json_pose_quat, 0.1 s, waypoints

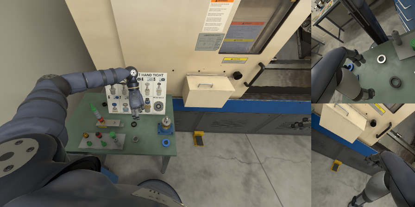R 422 -359 345, 0 0 -100, 98 17 0, 96, tips 15 -12 123, 21 106 124, 4 106 125, -13 107 122, -28 104 102. L 438 283 159, 0 -1 -100, 83 56 0, 65, tips 15 -7 124, 23 -87 126, 6 -87 125, -10 -41 66, -22 -39 59. Base. Head 22 50. Camera 121 28 700, 60 24 -77, 37 -93 0
{"right": {"position": [0.422, -0.359, 0.345], "rotation": [0.002, 0.643, 0.766, 0.000], "gripper": 0.096, "thumb": [0.015, -0.012, 0.123], "index": [0.021, 0.106, 0.124], "middle": [0.004, 0.106, 0.125], "ring": [-0.013, 0.107, 0.122], "little": [-0.028, 0.104, 0.102]}, "left": {"position": [0.438, 0.283, 0.159], "rotation": [0.004, 0.467, 0.884, -0.003], "gripper": 0.065, "thumb": [0.015, -0.007, 0.124], "index": [0.023, -0.087, 0.126], "middle": [0.006, -0.087, 0.125], "ring": [-0.010, -0.041, 0.066], "little": [-0.022, -0.039, 0.059]}, "base": [0.000, 0.000, 0.000], "head": [0.383, 0.872]}

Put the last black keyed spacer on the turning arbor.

{"right": {"rotation": [0.004, 0.639, 0.769, 0.004]}, "left": {"position": [0.430, 0.315, 0.096], "rotation": [-0.001, 0.514, 0.858, -0.003], "gripper": 0.064, "index": [0.024, -0.086, 0.126], "middle": [0.006, -0.086, 0.125], "ring": [-0.010, -0.041, 0.065], "little": [-0.021, -0.039, 0.059]}, "base": [0.000, 0.000, 0.001], "head": [0.389, 0.870]}
